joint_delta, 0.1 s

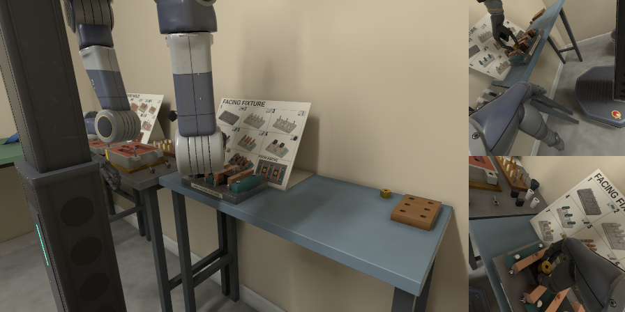R joints -11 1 -39 96 -11 -63 20, 350 73 903, -1 -1 -100, 84 54 -2, 26, tips 15 27 124, 24 68 124, 6 68 124, -10 42 56, -22 42 51. L joints 78 -13 30 93 24 -115 -151, 52 322 837, 0 0 -100, -70 71 0, 96, tips 15 12 123, 21 -106 124, 4 -106 125, -13 -107 122, -28 -104 102. Torso joints 736. Base. Camera -251 -640 1203, 68 67 -30, 69 -72 -4

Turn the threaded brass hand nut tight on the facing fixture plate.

R544503540495700520169503t500498500i500502501m500501501r500498505l500498504 L500500500500500500500500 B500500500
